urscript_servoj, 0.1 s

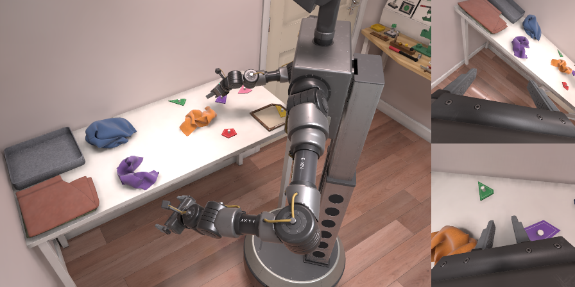R joints 5 32 -19 96 2 -54 -135, 569 -409 78, 70 -22 -68, -30 -95 0, 36. L joints -29 75 10 107 -28 6 -101, 466 488 228, 67 -42 -62, -36 -90 23, 110. Torso joints 885. Base. Camera 98 1169 1255, 20 -70 -68, -97 -25 -3
servoj([0.0825, 0.5506, -0.3335, 1.6788, 0.0341, -0.9458, -2.3490]) # right
rq_move(171) # right
servoj([-0.5082, 1.3144, 0.1721, 1.8663, -0.4800, 0.1011, -1.7657]) # left
rq_move(0) # left
set_torso([0.885])
set_base([0.000, 0.000, 0.0000])

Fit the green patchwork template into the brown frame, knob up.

servoj([0.2303, 0.4959, -0.3457, 1.4933, -0.0317, -0.8819, -2.3671]) # right
servoj([-0.5049, 1.3138, 0.1678, 1.8644, -0.4793, 0.1023, -1.7673]) # left
set_base([0.000, 0.000, -0.0003])
